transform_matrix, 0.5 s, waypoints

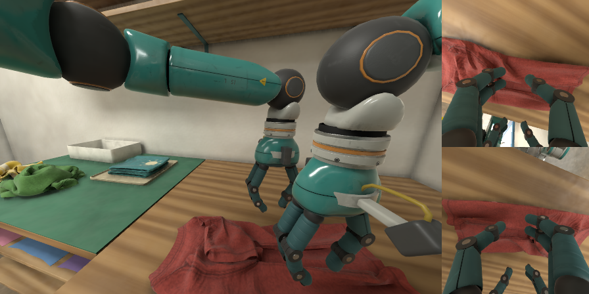R 382 -48 88, 2 1 -100, -39 92 0, 32, tips 0 -25 145, 12 24 147, -12 23 147. L 507 6 88, -3 1 -100, 38 -92 -2, 31, tips 0 25 145, 12 -24 147, -12 -23 146. Base. Head 18 14. Camera 197 28 286, 92 29 -25, 30 -95 0
right matrix: -0.920 -0.392 0.019 0.382 -0.391 0.920 0.013 -0.048 -0.023 0.004 -1.000 0.088; gripper: 0.032; thumb: 0.000 -0.025 0.145; index: 0.012 0.024 0.147; middle: -0.012 0.023 0.147
left matrix: 0.924 0.381 -0.028 0.507 0.381 -0.924 0.006 0.006 -0.023 -0.016 -1.000 0.088; gripper: 0.031; thumb: 0.000 0.025 0.145; index: 0.012 -0.024 0.147; middle: -0.012 -0.023 0.146
base: 0.000 0.000 0.000
head: 0.305 0.248

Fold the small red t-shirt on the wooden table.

right matrix: -0.879 -0.477 0.004 0.400 -0.477 0.879 -0.002 -0.105 -0.003 -0.004 -1.000 0.090; thumb: 0.000 -0.025 0.146; middle: -0.012 0.024 0.147
left matrix: 0.877 0.481 -0.009 0.518 0.481 -0.877 0.003 -0.038 -0.007 -0.007 -1.000 0.091; gripper: 0.032; index: 0.012 -0.024 0.146; middle: -0.012 -0.024 0.146
